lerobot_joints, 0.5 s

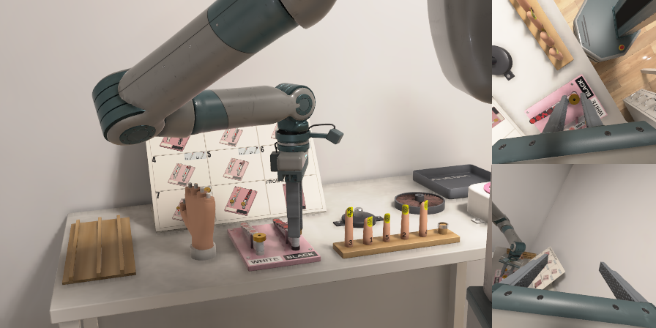R joints 37 26 -4 130 -94 70 -33, 546 -80 562, 35 94 -7, 87 -29 40, 128. L joints 16 59 -46 126 51 -88 138, 382 340 59, 0 0 -100, -99 10 0, 33. Torso joints 841. Camera -738 311 498, 96 11 -26, 10 -99 -4
{"right_j1.pos": 36.7, "right_j2.pos": 25.6, "right_j3.pos": -4.1, "right_j4.pos": 130.0, "right_j5.pos": -94.1, "right_j6.pos": 70.1, "right_j7.pos": -32.7, "right_grip.pos": 100, "left_j1.pos": 16.3, "left_j2.pos": 59.1, "left_j3.pos": -46.2, "left_j4.pos": 125.8, "left_j5.pos": 50.8, "left_j6.pos": -87.7, "left_j7.pos": 137.7, "left_grip.pos": 26, "t1.pos": 841.0}

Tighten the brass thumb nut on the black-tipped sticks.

{"right_j1.pos": 36.6, "right_j2.pos": 25.6, "right_j3.pos": -4.1, "right_j4.pos": 130.0, "right_j5.pos": -94.1, "right_j6.pos": 70.1, "right_j7.pos": -32.7, "right_grip.pos": 100, "left_j1.pos": 15.6, "left_j2.pos": 58.6, "left_j3.pos": -45.3, "left_j4.pos": 126.0, "left_j5.pos": 50.0, "left_j6.pos": -88.6, "left_j7.pos": 142.8, "left_grip.pos": 0, "t1.pos": 841.0}
